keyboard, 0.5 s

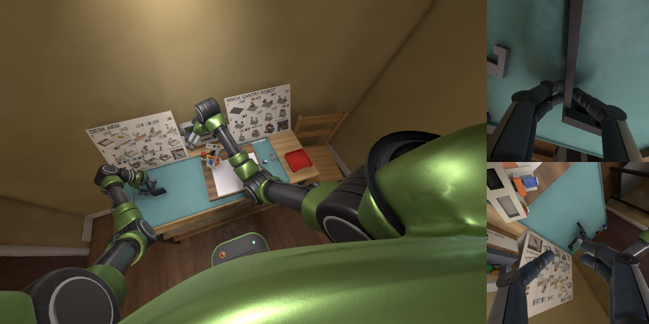R -241 632 459, -52 79 -31, -11 -42 -90, 41, tips 0 -30 145, 12 28 146, -12 28 147. L -513 855 312, 6 99 -12, 75 3 66, 7, tips 0 13 145, 12 -11 146, -12 -11 146. Base. Camera 890, 0 87 50, 100 0 0

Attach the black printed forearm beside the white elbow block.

R> a13 f19 s9 q1 x1 L> d1 r18 w1 x7 thumb 0 -2 -1 index 0 1 0 middle 0 1 0
